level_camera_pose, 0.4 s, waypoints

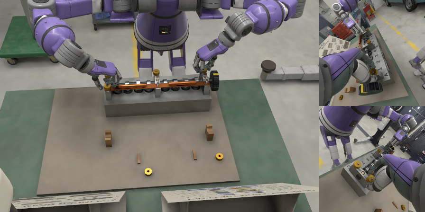R -183 846 827, 0 100 0, 91 0 41, 30, tips 15 24 125, 24 70 126, 6 69 125, -10 40 66. L 185 849 925, 0 100 0, 96 0 27, 20, tips 15 -30 124, 24 -66 126, 6 -65 125, -10 -40 66. Base. Camera 1001, 1 76 65, 100 -1 0
R454712457500600500591500541030t500500500i500500500m500500500r500500500 L546712481500600500596500527020t500500500i500500500m500500500r500500500 B500500500

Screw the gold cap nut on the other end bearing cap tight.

R455712456500600499526501597029t500500501i500499499m501500500 L546712481500600500581500442004t501491497i499507499m500505498r500500495
